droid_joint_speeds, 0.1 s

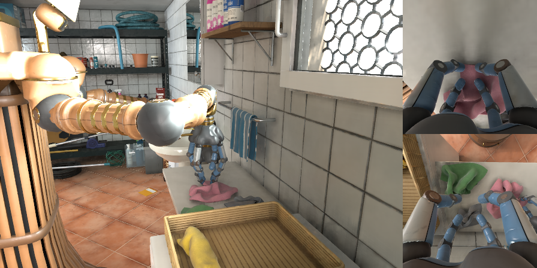R joints 58 92 -87 120 93 -91 21, 586 -250 199, 0 0 -100, 74 67 0, 59, tips 0 -40 179, 40 0 179, 0 39 179, -40 0 179. L joints 27 77 -96 93 76 -85 -89, 689 40 21, 0 0 -100, 91 41 0, 41, tips 0 30 179, 30 0 179, 0 -30 179, -30 0 179. Torso joints 278. Base. Camera 252 -1242 611, 29 92 -25, 95 -30 -1

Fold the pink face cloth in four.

[0.00, 0.00, 0.00, 0.00, 0.00, 0.00, 0.00, 0.70, 0.000, 0.000, 0.000, 0.000, 0.000, 0.000, 0.000, 0.000, 0.000, 0.000, 0.000, 0.000, 0.00, 0.00, 0.00, -0.01, 0.00, 0.00, -0.01, 0.80, 0.000, -0.026, 0.000, -0.025, 0.000, -0.001, -0.001, 0.034, 0.002, 0.026, 0.001, -0.001, 0.000, 0.000, 0.000, 0.00]
